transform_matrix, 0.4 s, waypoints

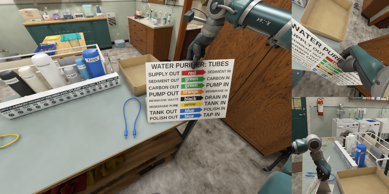R 563 -273 1105, -39 -1 -92, 92 4 -39, 0, tips 16 48 122, 23 61 124, 7 61 124, -10 43 55, -22 42 51. Base. Head -6 44. Camera 135 -12 1350, 71 -7 -70, -10 -100 0
matrix: -0.045 0.920 -0.389 0.563 0.999 0.045 -0.009 -0.273 0.009 -0.389 -0.921 1.105; gripper: 0.000; thumb: 0.016 0.048 0.122; index: 0.023 0.061 0.124; middle: 0.007 0.061 0.124; ring: -0.010 0.043 0.055; little: -0.022 0.042 0.051
base: 0.000 0.000 0.000
head: -0.096 0.771

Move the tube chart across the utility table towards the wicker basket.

matrix: -0.045 0.920 -0.390 0.562 0.999 0.044 -0.011 -0.273 0.007 -0.391 -0.921 1.104; gripper: 0.007; thumb: 0.016 0.041 0.122; index: 0.023 0.067 0.124; middle: 0.007 0.066 0.124
